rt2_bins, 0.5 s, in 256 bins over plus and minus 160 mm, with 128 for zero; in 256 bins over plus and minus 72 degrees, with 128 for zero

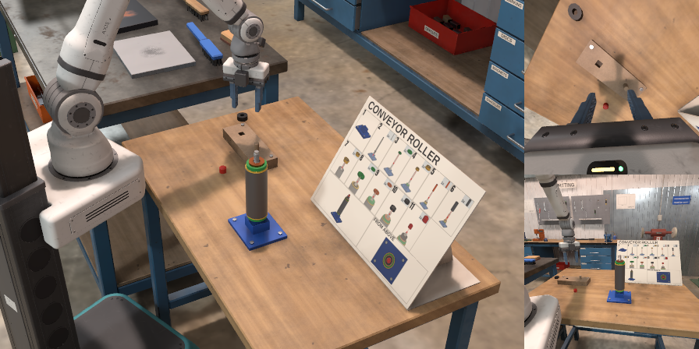R 484 -147 951, -1 0 -100, 39 -92 0, 53. Camera -757 -1294 1943, 61 54 -59, 66 -75 0

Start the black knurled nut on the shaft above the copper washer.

0 195 199 79 128 128 155 131
